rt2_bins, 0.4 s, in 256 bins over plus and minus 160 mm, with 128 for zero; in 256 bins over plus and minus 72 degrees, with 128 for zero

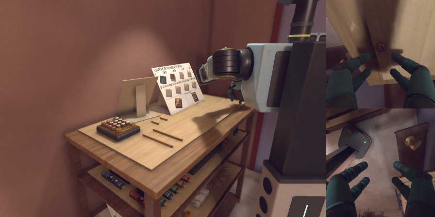R 382 -240 218, -12 -9 -99, 58 -81 0, 49, tips 19 -32 131, 19 32 131, -19 32 131, -19 -32 131. L 567 -27 62, 16 -19 -97, 77 63 0, 40, tips 19 28 131, 19 -28 131, -19 -28 131, -19 28 131. Base. Camera -647 465 418, 95 0 -33, 0 -100 0

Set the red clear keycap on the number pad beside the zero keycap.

0 128 128 128 128 128 128 145 128 128 128 128 128 128 128 128 128 128 128 128 128 128 107 128 128 126 200 128 124 128 128 134 128 128 133 128 128 123 128 128 128 128
